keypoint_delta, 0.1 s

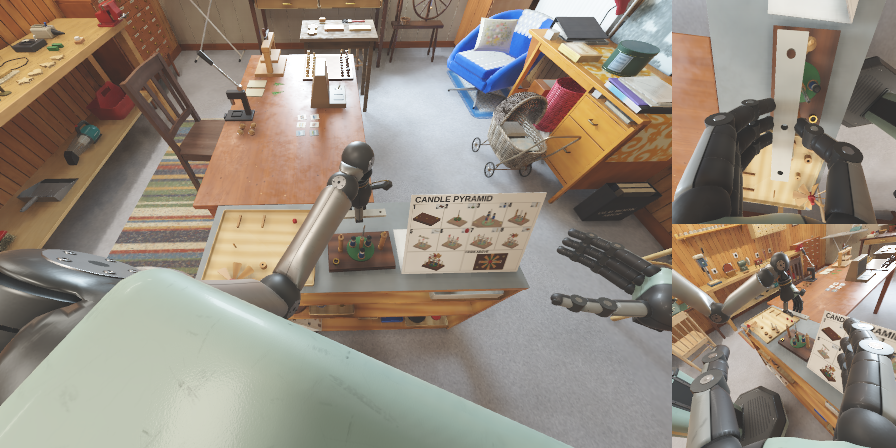R 400 390 169, -77 27 58, 63 14 77, 126, tips 0 -75 145, 23 74 147, 0 74 147, -23 74 147. L 66 618 462, 7 100 7, 6 6 -100, 20, tips 0 20 144, 23 -18 146, 0 -17 147, -23 -17 146. Base. Head 22 56. Camera 835, 0 83 56, 100 0 0

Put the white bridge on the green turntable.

R500500500500500500500500500 L510503489499500515501501485t500475489i500514495m500515494r500514495 B500500500 E500499
